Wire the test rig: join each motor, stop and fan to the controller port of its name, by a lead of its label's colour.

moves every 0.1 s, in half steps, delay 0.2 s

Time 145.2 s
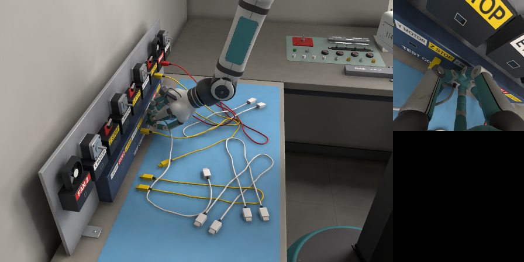C536 R465656483416552513531528591005t500492642i507498641m504507642r499515643l491488643e556529468

R492500503
hold
hold
Rl525519478
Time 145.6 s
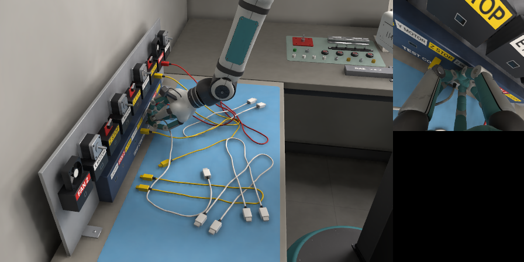C536 R465656483416552513531528591005t500492642i507498641m504507642r500515643l491488642e556529468

hold
hold
hold
hold
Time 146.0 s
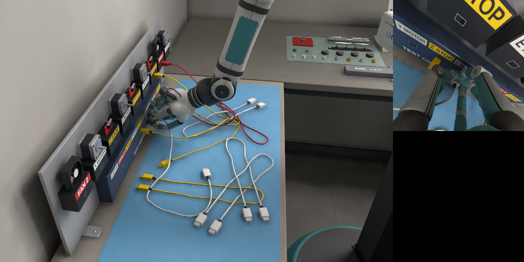C536 R465656483416552513531528591005t500492642i507498641m504506642r500515643l491488643e556529468

Rt500517487
hold
hold
hold
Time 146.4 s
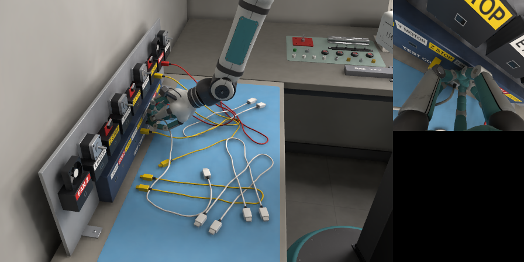C536 R465656483416552513531528591005t500492642i507497641m504506642r499515643l491488643e556529468

hold
hold
hold
hold
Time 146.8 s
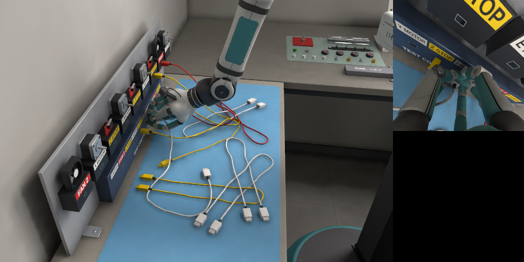C536 R465656483416552513531528591005t500492642i507497641m504506642r500515643l492489643e556529468

Rl525519477
hold
hold
hold
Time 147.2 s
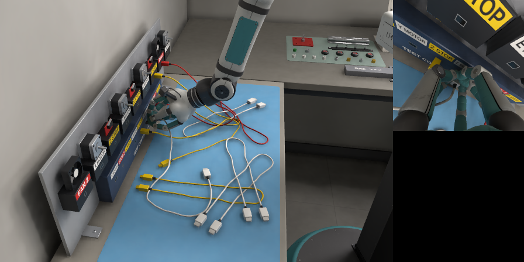C536 R465656483416552513531528591005t500491642i507497641m504506642r500515643l492489643e556529468

hold
hold
hold
hold
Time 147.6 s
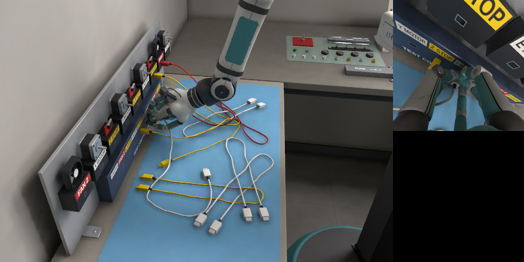C536 R465656483416552513531528591005t500492642i507497641m504506642r500515643l491489643e556529468

hold
hold
hold
hold
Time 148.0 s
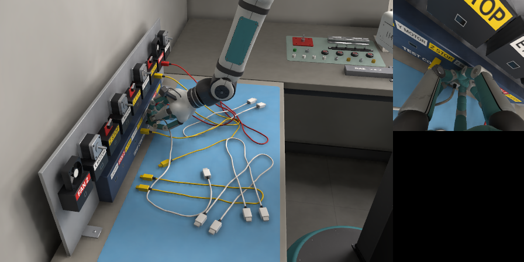C536 R465656483416552513531528591005t500492642i507497641m504506642r500515643l491489642e556529468

hold
hold
hold
hold
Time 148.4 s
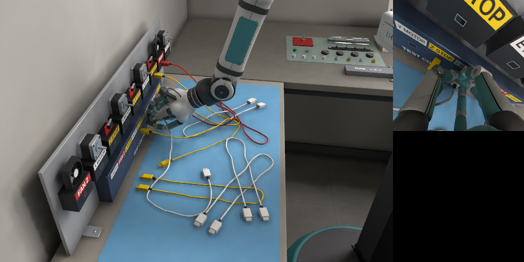C536 R465656483416552513531528591005t500492642i507497641m504506642r500515643l491489643e556529468

hold
hold
hold
hold
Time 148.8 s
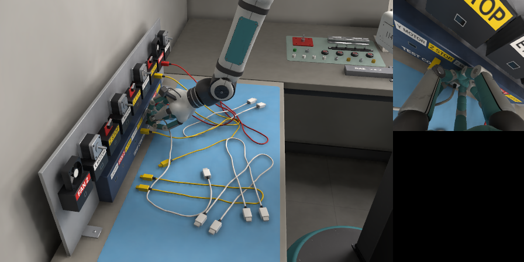C536 R465656483416552513531528591005t500492642i507497641m504506642r500515643l491489643e556529468

hold
hold
Rt500493504i509497506m505506505r490499503l492506504
Rt500496504i505499506m503503505
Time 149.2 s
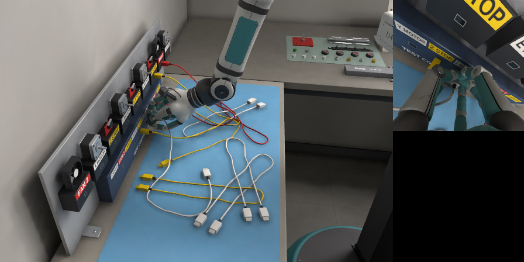C536 R465656483416552513531528591004t500492642i507497641m504506642r500515643l491489643e556529468

Rt500498503
Rt500502501i499500502
Rt500507495i491503494m493490492r505486493l514510492
Rt500516488i479507483m485479481r514474482l527514481
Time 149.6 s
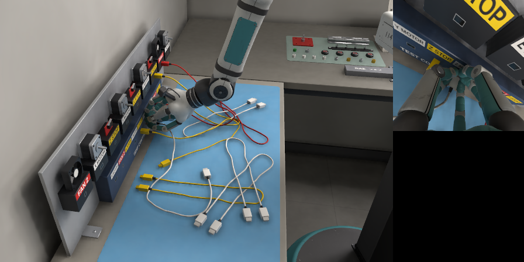C536 R464656483416552513531528591014t500487646i511496645m507510646r492518647l483490647e556529468

Rt500523482i471510473m481473471r519467471l535517470
Rt500520485i473508475m486477476r516468473l530518473
Ri474506477m493483484r514472475l528514475
Ri475504479m495484487r514474476l528514476
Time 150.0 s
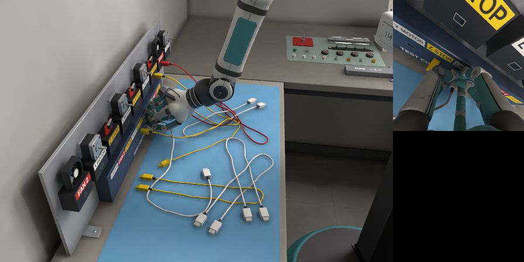C536 R464656483416552513531528591001t500492642i507500642m495501637r496513644l490493644e556529468

Rt500494504i505495505m513508511r495500503l497503503
Rt500496504i504495505r497498503l499504503
Rl501504502
R504498498t500498501i501497501m509507507r498497499l501502499
R510498497498510496500r500497498
